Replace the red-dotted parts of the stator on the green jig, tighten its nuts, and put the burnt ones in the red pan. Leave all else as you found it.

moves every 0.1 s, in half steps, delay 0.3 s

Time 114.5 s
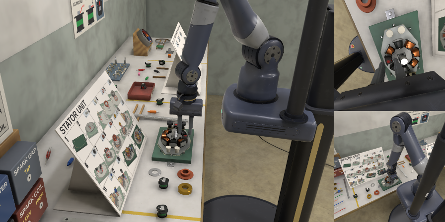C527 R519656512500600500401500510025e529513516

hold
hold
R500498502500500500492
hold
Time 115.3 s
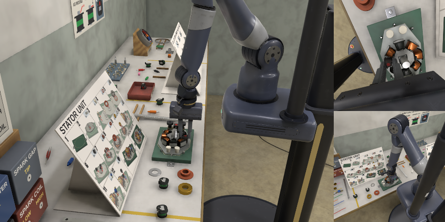C527 R519658512500600500401500510019e527515515

hold
R501480502
R501458502
R501446504
R500446510
R489450534
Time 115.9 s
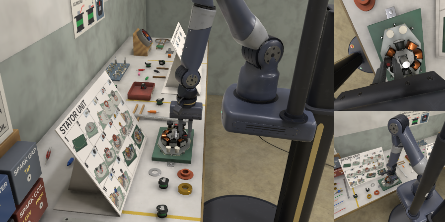C527 R519655512500600500401500510019e532511517

R479460559
R471472573
R470484579
R466490586
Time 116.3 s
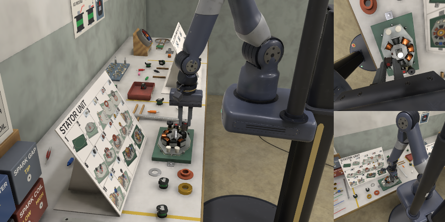C527 R517643519500600500401500510019e541503525

R465494592
R464498596502502500500
R464500594
R461500597
